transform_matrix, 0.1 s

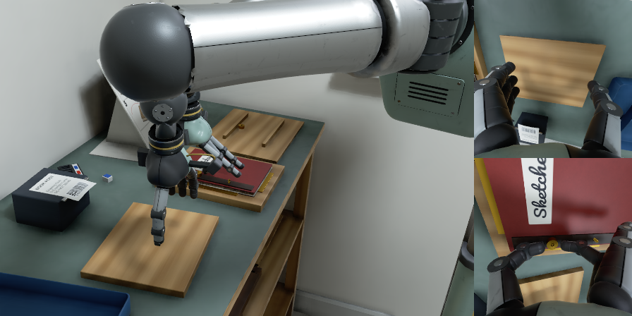R 541 27 41, -17 -5 -98, -93 -31 18, 22, tips 0 -21 129, 23 100 131, 0 19 130, -23 103 129. L 429 281 111, 4 -13 -99, -31 94 -14, 118, tips 0 69 145, 23 -67 147, 0 -67 147, -23 -67 147. Base. Camera -74 935 654, 44 -77 -46, -86 -51 5
right matrix: 0.316 -0.934 -0.167 0.541 -0.949 -0.311 -0.054 0.027 -0.002 0.176 -0.984 0.041; gripper: 0.022; thumb: 0.000 -0.021 0.129; index: 0.023 0.100 0.131; middle: 0.000 0.019 0.130; ring: -0.023 0.103 0.129
left matrix: -0.951 -0.307 0.041 0.429 -0.310 0.942 -0.130 0.281 0.001 -0.136 -0.991 0.111; gripper: 0.118; thumb: 0.000 0.069 0.145; index: 0.023 -0.067 0.147; middle: 0.000 -0.067 0.147; ring: -0.023 -0.067 0.147
base: 0.000 0.000 0.000

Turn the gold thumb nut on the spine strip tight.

right matrix: 0.735 -0.669 -0.112 0.541 -0.678 -0.726 -0.114 0.027 -0.005 0.160 -0.987 0.040; thumb: 0.000 -0.021 0.128; index: 0.023 0.103 0.129; ring: -0.023 0.102 0.130
left matrix: -0.951 -0.307 0.041 0.429 -0.309 0.942 -0.129 0.280 0.001 -0.136 -0.991 0.110; index: 0.023 -0.067 0.146
